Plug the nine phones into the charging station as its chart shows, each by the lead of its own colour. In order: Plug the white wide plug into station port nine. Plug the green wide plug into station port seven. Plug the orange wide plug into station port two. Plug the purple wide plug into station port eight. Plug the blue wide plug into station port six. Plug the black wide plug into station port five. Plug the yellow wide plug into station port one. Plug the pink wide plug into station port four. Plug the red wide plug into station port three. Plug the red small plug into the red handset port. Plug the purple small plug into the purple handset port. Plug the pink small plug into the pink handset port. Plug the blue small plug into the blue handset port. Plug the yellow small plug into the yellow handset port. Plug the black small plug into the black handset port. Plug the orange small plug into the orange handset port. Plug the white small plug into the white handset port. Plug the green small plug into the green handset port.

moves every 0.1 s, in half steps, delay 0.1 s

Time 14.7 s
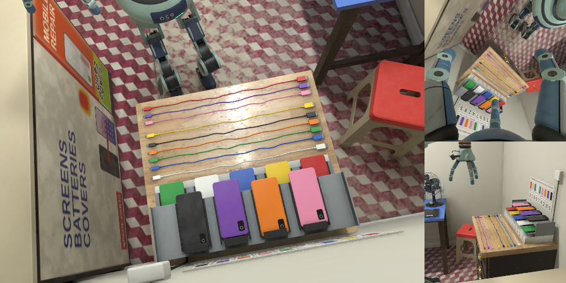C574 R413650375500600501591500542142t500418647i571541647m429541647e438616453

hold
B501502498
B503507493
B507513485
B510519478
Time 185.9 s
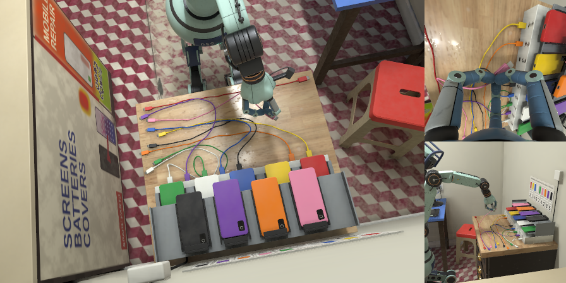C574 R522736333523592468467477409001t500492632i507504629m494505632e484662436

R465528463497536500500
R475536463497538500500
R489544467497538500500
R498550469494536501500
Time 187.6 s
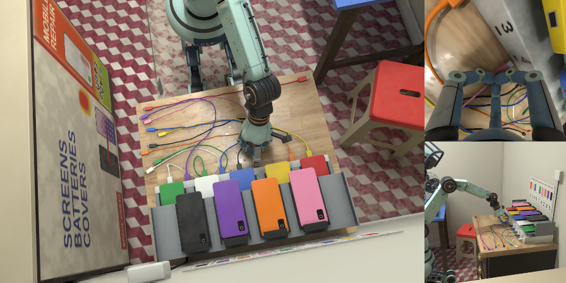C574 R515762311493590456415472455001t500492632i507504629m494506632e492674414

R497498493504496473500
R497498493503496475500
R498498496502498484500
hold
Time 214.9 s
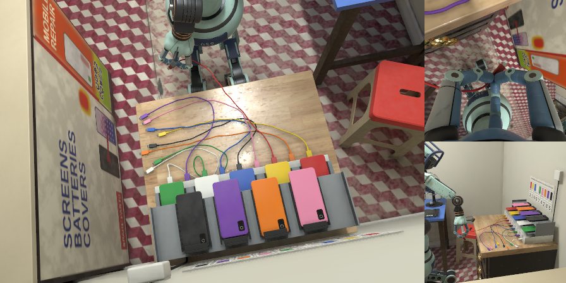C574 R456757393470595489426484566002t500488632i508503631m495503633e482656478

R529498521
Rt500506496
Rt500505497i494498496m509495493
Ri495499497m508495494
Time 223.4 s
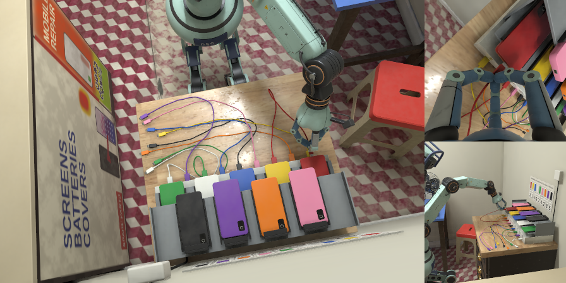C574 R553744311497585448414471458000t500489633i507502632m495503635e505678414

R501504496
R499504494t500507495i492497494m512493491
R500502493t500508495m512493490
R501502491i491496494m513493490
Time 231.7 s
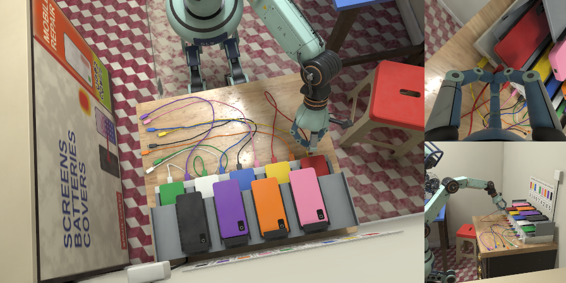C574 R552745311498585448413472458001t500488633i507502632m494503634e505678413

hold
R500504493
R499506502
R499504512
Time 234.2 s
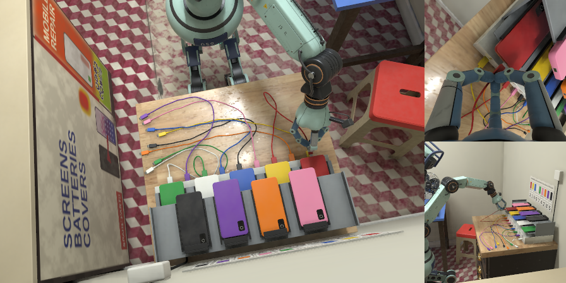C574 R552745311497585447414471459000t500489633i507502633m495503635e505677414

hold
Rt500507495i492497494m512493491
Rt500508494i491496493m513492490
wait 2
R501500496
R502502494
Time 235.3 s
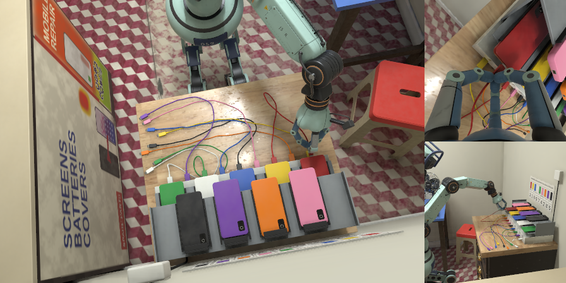C574 R553745310497585447414471459000t500489633i507502632m494503635e505678413

R501502481
hold
R501502491
R502502494
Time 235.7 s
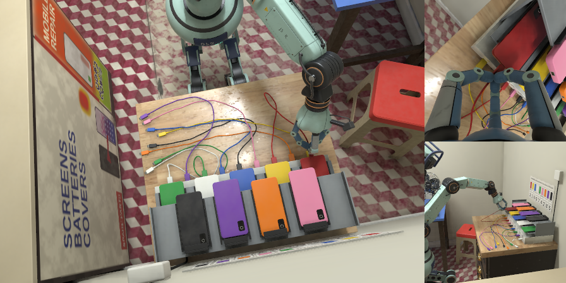C574 R553745309497585447414471458000t500489633i507502632m494503635e505679413

R501502496
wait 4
Rt500507495i492497494m512494491
Rt500503497i498501497m504498494
Rt500497499i505505500m495503498
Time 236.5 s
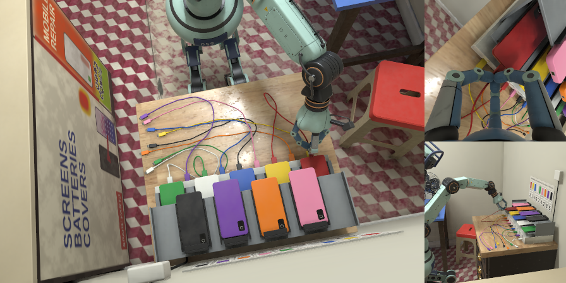C574 R553745309497585447414471458001t500489633i507502632m494503634e505679413

Rt500495499i507506500m492505498
Rt500495501m491505500
Rt500495501m495503500
Rt500499501i502501501
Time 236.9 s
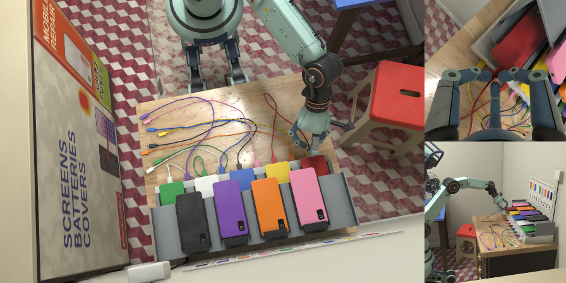C574 R553745308497585447414471459016t500484633i513508632m486508633e505679413

hold
Rt500501500
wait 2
R498478513500502500500
R494456530501506498500
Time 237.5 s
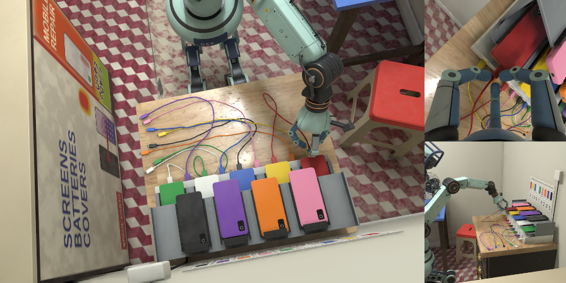C574 R553744309497585447413471459016t500484633i514508633m486508632e505679413

R480446549503512500500
R464450560506518499500
R436470552506522499500
R407492537507524497500
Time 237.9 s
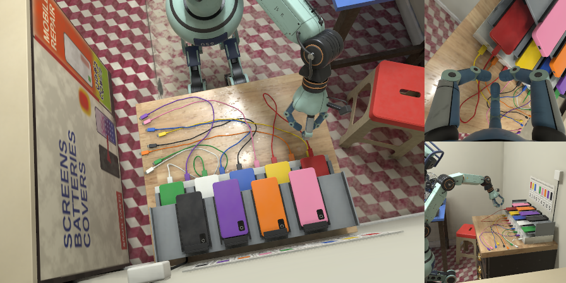C574 R547733320493586449409473468016t500484633i514508633m486508632e501672420

R395504526507524497500
R395508526506522499500
R398508526506522499500
R397506525507522497500
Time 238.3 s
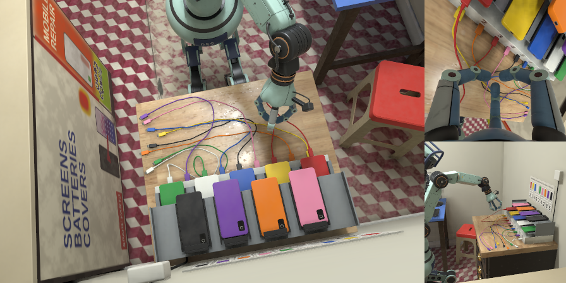C574 R524734326486588454405476483016t500484633i514508633m486508632e491665429

R395508523507522497500
R397508525506522499500
R398508526506522499500
R395508526504522498500
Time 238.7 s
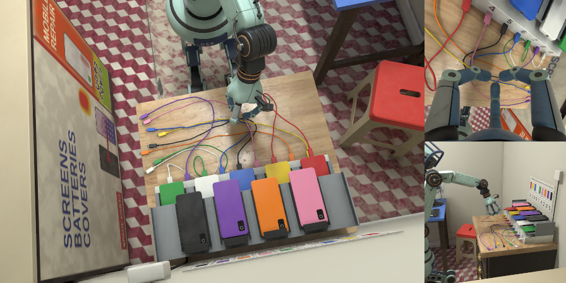C574 R498736333481590461402479500016t500484633i514508633m486508632e483661438

R397506525504522498500
R397508525506522499500
R397508525506522499500
R395508523506522499500
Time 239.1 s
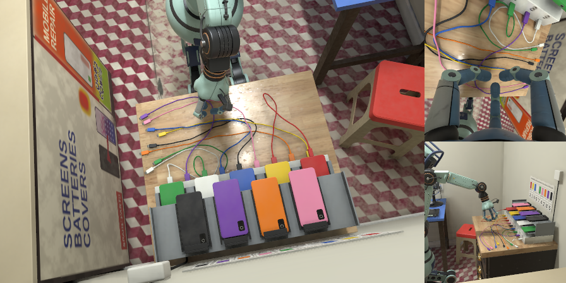C574 R475738339477592467403481515016t500484633i514508633m486508632e481659443

R395508523506522499500
R398510523506522499500
R399516524504524498500
R399526524504524498500
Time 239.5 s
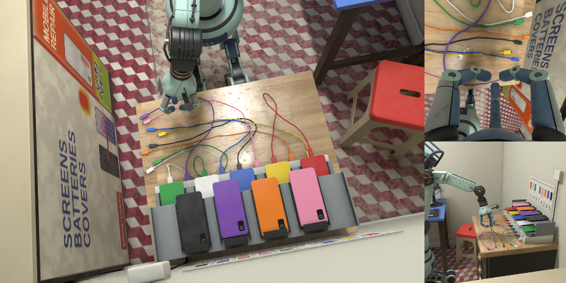C574 R452741345474593475407483531016t500484633i514508633m486508632e480659444

R406542522504522498500
R416556518504522498500
R432556516504518498500
R449546513503514500500
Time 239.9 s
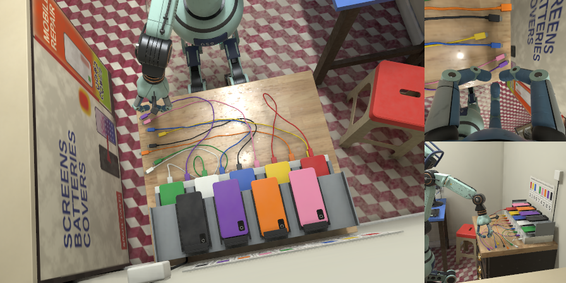C574 R433752349474595482412484545016t500484633i514508633m486508632e477661437

R473526507500508500500
hold
hold
R501500498502500501500
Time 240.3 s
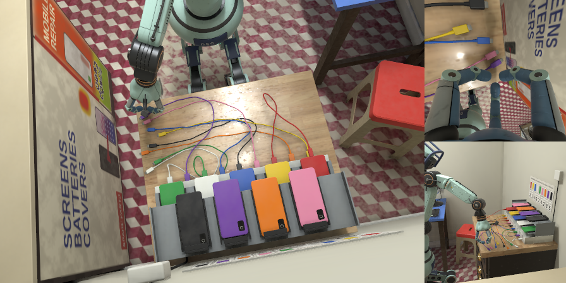C574 R430755350473595483414485548016t500484633i514508633m486508632e477661436

R500500500
hold
hold
R498518496500492500500
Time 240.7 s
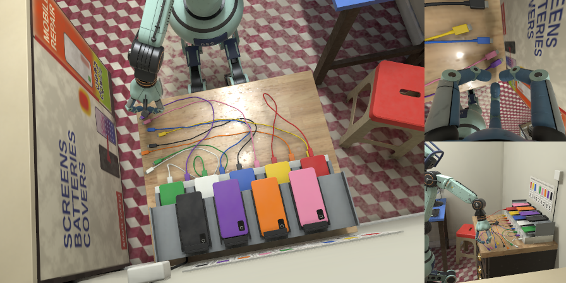C574 R430755351473595483414484548016t500484633i514508633m486508632e476661435

R499536492500482500500
R497540490500480500500
R497536493500482500500
R498528496
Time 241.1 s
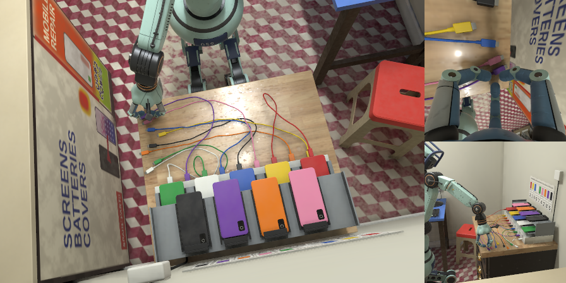C574 R429763349476595480408484536016t500484633i514508633m486508632e475663432

R498520499498496499500
R500510500
R500506500500500500500
R500506500m499500501
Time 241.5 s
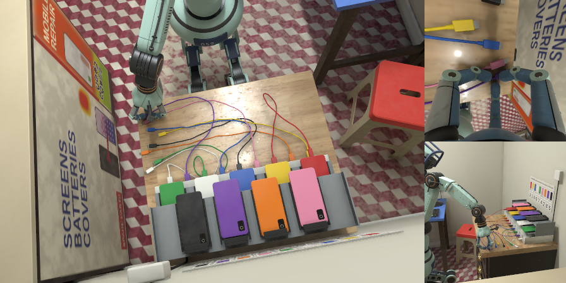C574 R429765348477595479407485534016t500484632i514508632m487508632e475663431

hold
Rt500504501i496497500m503498501
hold
Rt500505500m503498500
Rt500505500i496498500m504497500
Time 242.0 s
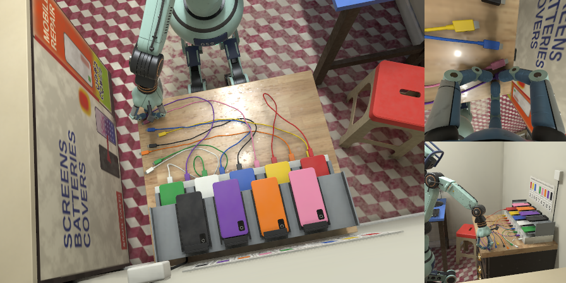C574 R429765348476595479407485534010t500488633i512507632m489507633e475663431

Rt500499500i496498501m504497500
Rt500499500m504498500
Ri496498501m500500499
Ri496498501
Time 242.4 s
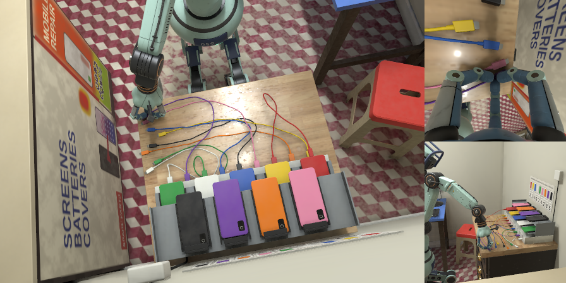C574 R429765348476595479407484534007t500488633i510505632m491505633e475663431

hold
Rt500502499i499499500m503499499
Rt500505497i497498497m507496496
Rt500507495i494496495m510495494
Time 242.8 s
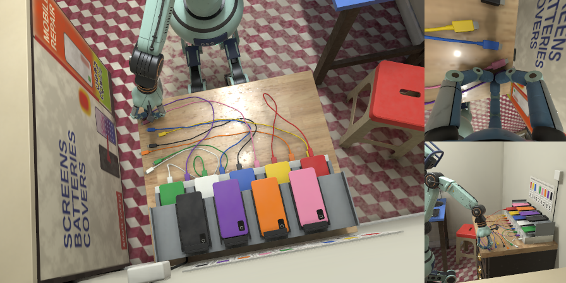C574 R429765348476595479407484534005t500488633i508505631m491505632e475663431

Rt500507495m509494493
Ri494497497
R500502500m508495494
R500494500
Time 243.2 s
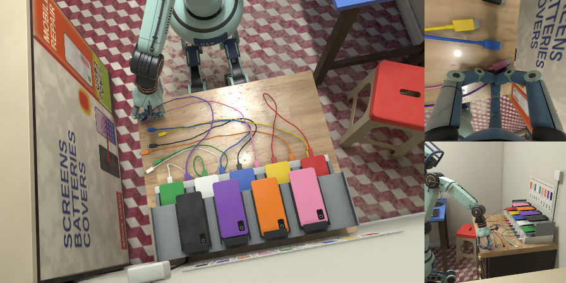C574 R429765349476595479407485534001t500490632i506503629m493505632e475663431

R500482500
R503464502t500505497i496498498m507495495
R508452506t500504498i497499499m506496496
R510448507
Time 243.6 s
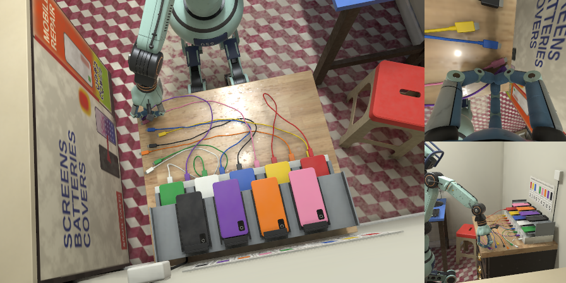C574 R430760349476595479407484535000t500490632i506503630m493504632e476662435

R509452504
R506472502i496499498m507496495
hold
R500500500
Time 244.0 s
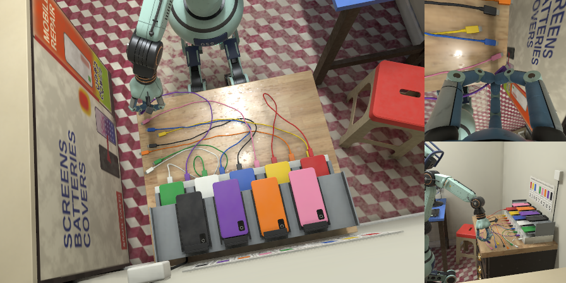C574 R431752350476595479407484535000t500490632i506503630m493505632e477661438

hold
hold
R515480493499492502500
R530458485498484503500
R544442480497480505500
